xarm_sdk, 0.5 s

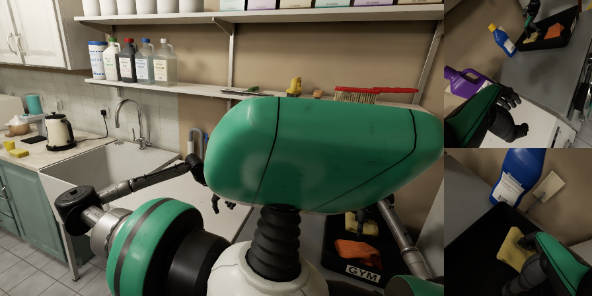R 709 -212 891, -1 1 -100, 100 -3 -1, 89, tips 15 -6 125, 21 99 126, 4 98 126, -12 100 122, -28 99 105. L 451 255 983, 1 0 -100, -85 53 -1, 42, tips 15 -18 124, 21 -76 125, 4 -75 125, -12 -76 122, -28 -77 110. Base. Camera -223 -38 1510, 84 39 -37, 43 -90 3
right.set_servo_cartesian([709.4, -212.4, 890.9, -179.6, -0.3, 88.2])
right.set_gripper_position(792)
right.move_thumb(14.8, -5.9, 124.6)
right.move_index(20.9, 98.9, 125.9)
right.move_middle(4.0, 98.3, 125.7)
right.move_ring(-12.4, 99.8, 121.8)
right.move_little(-27.8, 99.3, 105.0)
left.set_servo_cartesian([451.0, 254.8, 982.9, -179.3, 0.5, -122.2])
left.set_gripper_position(373)
left.move_thumb(14.7, -18.3, 124.2)
left.move_index(21.3, -75.6, 125.2)
left.move_middle(4.0, -75.3, 124.9)
left.move_ring(-12.4, -75.9, 121.6)
left.move_little(-27.9, -77.3, 109.5)
base.move(0.0, 0.0, 0.0)

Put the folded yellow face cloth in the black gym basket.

right.set_servo_cartesian([671.6, -218.3, 987.8, -179.6, -0.4, 88.2])
right.set_gripper_position(793)
right.move_thumb(15.0, -6.4, 124.4)
right.move_index(20.9, 99.0, 125.9)
right.move_middle(4.0, 99.3, 125.7)
right.move_ring(-12.5, 100.3, 121.6)
right.move_little(-27.8, 100.0, 105.0)
left.set_servo_cartesian([450.9, 254.9, 983.1, -179.3, 0.5, -122.2])
left.move_thumb(14.5, -17.9, 123.9)
left.move_middle(4.0, -75.2, 124.9)
left.move_ring(-12.1, -76.4, 121.7)
left.move_little(-27.2, -77.1, 109.4)
base.move(0.0, 0.1, 0.0)
